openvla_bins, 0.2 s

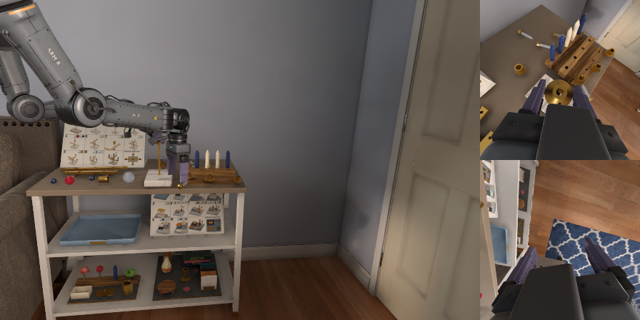R -230 55 1160, -5 97 24, 59 22 -78, 94. L -378 -98 1473, 51 60 62, 64 21 -74, 55. Base. Camera 1225, 5 -97 -24

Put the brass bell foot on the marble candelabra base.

128 128 128 128 128 128 255 126 148 132 128 128 128 119 128 128 128
